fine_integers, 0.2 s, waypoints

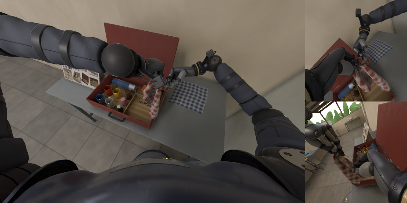R 448 -103 341, -63 62 -47, 70 72 0, 0, tips 12 40 125, 21 48 125, 5 50 126, -10 43 56, -22 41 51. L 419 -38 403, 13 -12 -98, -74 65 -17, 0, tips 15 -41 125, 24 -53 126, 4 -49 126, -10 -43 56, -22 -42 51. Base. Head -3 58. Camera 119 -4 727, 53 -3 -85, -5 -100 0
44785,-10325,34088,-7924,-19382,-4698,0,1223,3995,12512,2142,4850,12496,538,5033,12575,-1016,4282,5578,-2188,4148,5102,41949,-3817,40251,-12644,27895,-2483,0,1516,-4071,12513,2375,-5312,12580,363,-4927,12581,-1008,-4294,5578,-2192,-4184,5097,0,0,0,-526,10134

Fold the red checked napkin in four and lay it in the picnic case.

45141,-11452,34939,-8150,-20092,-4458,0,1890,7441,10797,1933,3461,11872,466,3305,11572,-1063,4238,5601,-2124,4071,5136,41359,-4854,40228,-12654,27893,-2477,0,1781,-6683,11401,2056,-4042,12044,511,-3726,11920,-1019,-4317,5543,-2154,-4183,5100,1,0,0,-525,10108
